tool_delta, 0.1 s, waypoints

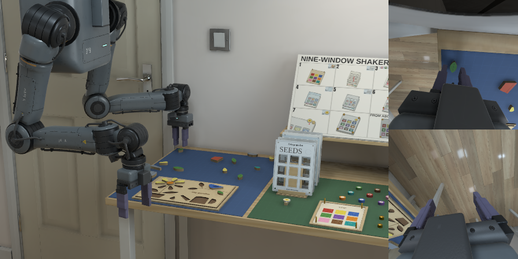R -172 656 1580, 0 100 0, -55 0 -84, 94. L -59 681 2319, 0 100 0, 88 0 -47, 30. Base. Camera 720, 0 26 97, 100 0 0

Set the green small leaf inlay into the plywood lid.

R501500499 L500501515500499500500
